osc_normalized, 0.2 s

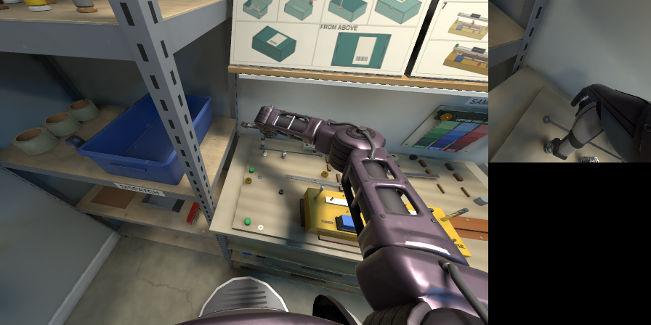R 666 -135 73, 0 0 -100, 92 -40 0, 42, tips 13 1 102, 13 73 98, 5 37 62, -8 34 56, -18 33 50. Base. Camera 130 -6 549, 66 -5 -75, -7 -100 0

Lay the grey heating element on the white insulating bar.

[-0.044, -0.237, 0.025, 0.000, -0.001, 0.098, 0.31, 0.004, 0.049, -0.032, 0.007, -0.046, -0.009, 0.000, 0.000, 0.000, 0.000, 0.000, 0.000, 0.000, 0.000, 0.000, 0.000, 0.000, 0.000]
